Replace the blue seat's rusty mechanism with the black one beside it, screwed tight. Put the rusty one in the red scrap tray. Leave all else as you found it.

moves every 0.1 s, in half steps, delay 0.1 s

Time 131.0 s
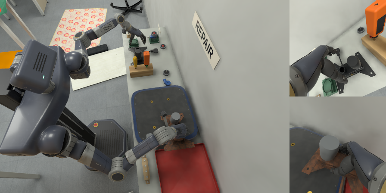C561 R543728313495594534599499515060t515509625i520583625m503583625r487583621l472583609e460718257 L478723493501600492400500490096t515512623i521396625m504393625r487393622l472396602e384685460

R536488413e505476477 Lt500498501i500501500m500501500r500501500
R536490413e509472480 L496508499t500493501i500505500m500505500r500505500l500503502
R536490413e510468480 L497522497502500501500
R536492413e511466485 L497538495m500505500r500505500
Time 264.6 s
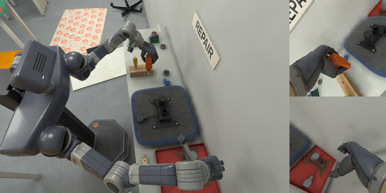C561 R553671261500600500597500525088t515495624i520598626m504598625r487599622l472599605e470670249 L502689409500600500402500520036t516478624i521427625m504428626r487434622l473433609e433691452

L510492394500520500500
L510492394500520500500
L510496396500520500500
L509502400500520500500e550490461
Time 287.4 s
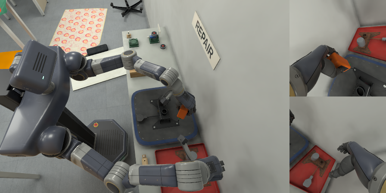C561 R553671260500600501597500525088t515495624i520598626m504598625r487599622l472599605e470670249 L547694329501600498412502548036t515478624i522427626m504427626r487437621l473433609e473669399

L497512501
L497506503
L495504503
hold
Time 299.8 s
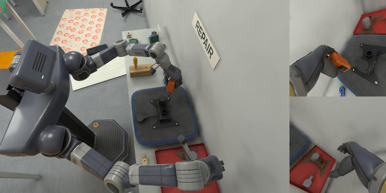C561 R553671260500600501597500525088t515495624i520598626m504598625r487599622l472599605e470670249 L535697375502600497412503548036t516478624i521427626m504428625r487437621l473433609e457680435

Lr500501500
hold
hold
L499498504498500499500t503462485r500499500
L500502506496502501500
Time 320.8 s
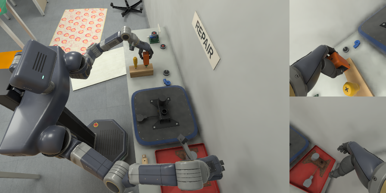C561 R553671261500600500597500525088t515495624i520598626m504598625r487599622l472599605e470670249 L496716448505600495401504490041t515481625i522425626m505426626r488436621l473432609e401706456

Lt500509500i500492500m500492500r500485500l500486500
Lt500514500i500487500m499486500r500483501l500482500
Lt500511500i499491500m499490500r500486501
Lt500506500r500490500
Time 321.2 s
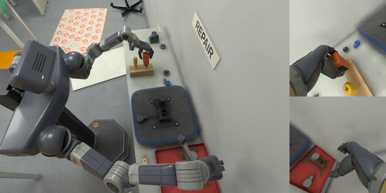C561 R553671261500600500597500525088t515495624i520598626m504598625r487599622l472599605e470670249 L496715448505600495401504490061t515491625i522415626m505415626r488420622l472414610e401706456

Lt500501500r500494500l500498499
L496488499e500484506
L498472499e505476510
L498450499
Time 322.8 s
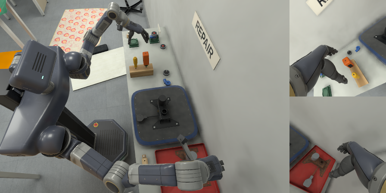C561 R553671261500600501597500525088t515495624i520598626m504598625r487599622l472599605e470670249 L483678446505600495401505490096t515512623i521396625m504394625r488393622l472397603e401682462

hold
hold
hold
hold
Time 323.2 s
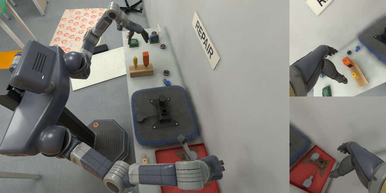C561 R553671261500600500597500525088t515495624i520598626m504598625r487599622l472599605e470670249 L483678446505600495401504490096t515512623i521396625m504394625r488393622l473399604e402682462

hold
hold
hold
hold
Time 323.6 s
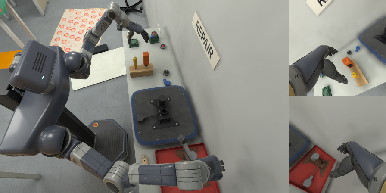C561 R553671261500600500597500525088t515495624i520598626m504598625r487599622l472599605e470670249 L483678446505600495401504490096t515512623i521396625m504394625r488393622l473399604e402682462

hold
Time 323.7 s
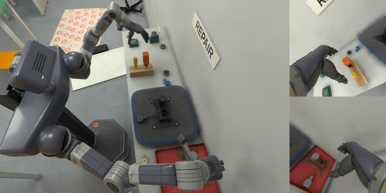C561 R553671261500600500597500525088t515495624i520598626m504598625r487599622l472599605e470670249 L483678446505600495401504490096t515512623i521396625m504394625r488393622l473399604e402682462

hold
hold
hold
hold
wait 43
done
